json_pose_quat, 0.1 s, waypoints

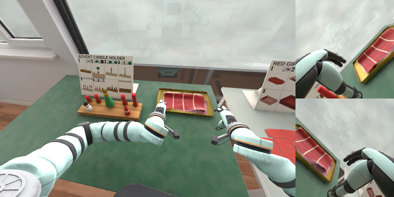R 501 -197 148, 45 2 -89, 89 5 45, 72, tips 12 -3 104, 18 82 105, 3 81 105. L 482 55 146, 45 3 -89, -89 -5 -45, 73, tips 13 3 105, 18 -82 105, 3 -82 105. Base. Head 15 38. Camera 154 22 588, 66 21 -72, 26 -97 -4
{"right": {"position": [0.501, -0.197, 0.148], "rotation": [0.159, 0.669, 0.706, 0.167], "gripper": 0.072, "thumb": [0.012, -0.003, 0.104], "index": [0.018, 0.082, 0.105], "middle": [0.003, 0.081, 0.105]}, "left": {"position": [0.482, 0.055, 0.146], "rotation": [0.167, -0.707, 0.669, -0.157], "gripper": 0.073, "thumb": [0.013, 0.003, 0.105], "index": [0.018, -0.082, 0.105], "middle": [0.003, -0.082, 0.105]}, "base": [0.000, 0.000, 0.000], "head": [0.263, 0.662]}

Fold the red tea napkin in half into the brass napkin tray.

{"right": {"position": [0.493, -0.198, 0.142], "rotation": [0.159, 0.669, 0.707, 0.168], "gripper": 0.077, "thumb": [0.012, -0.005, 0.104], "index": [0.018, 0.084, 0.105], "middle": [0.003, 0.084, 0.105]}, "left": {"position": [0.475, 0.055, 0.141], "rotation": [0.163, -0.707, 0.671, -0.154], "gripper": 0.078, "thumb": [0.013, 0.006, 0.105], "index": [0.018, -0.085, 0.105], "middle": [0.003, -0.085, 0.105]}, "base": [0.001, 0.000, 0.000], "head": [0.265, 0.662]}
